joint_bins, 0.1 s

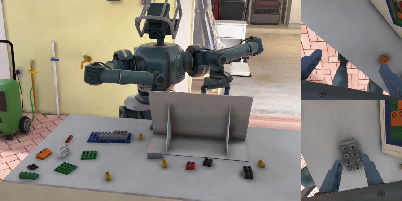R joints 101 41 -102 135 -87 81 31, 298 -120 48, 0 0 -100, 88 -47 0, 39. L joints 117 41 -104 115 -70 85 -109, 388 138 140, -1 -1 -100, 0 -100 1, 110. Torso joints 223. Base. Camera 1867 -756 737, -88 34 -33, 36 93 1

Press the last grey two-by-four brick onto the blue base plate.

127 128 127 128 127 128 128 90 128 128 128 128 128 128 128 255 128 128 128 128
